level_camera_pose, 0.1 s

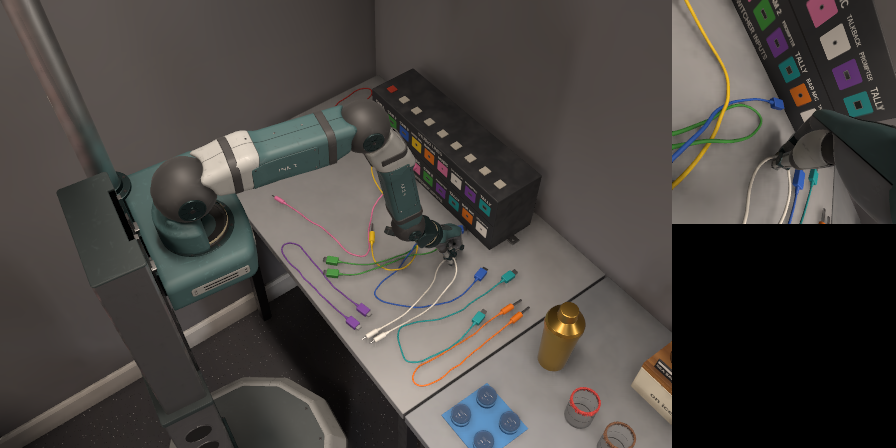R 199 1476 1042, 21 95 -22, 71 1 70, 0, tips 15 44 125, 16 53 126, 7 45 64. Base. Camera 1497, -5 78 62, 100 6 0
R550869511521595478571501570000t500500500i500500500m500500500 B500500500

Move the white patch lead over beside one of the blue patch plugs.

Rt501504498i501497498m500499502
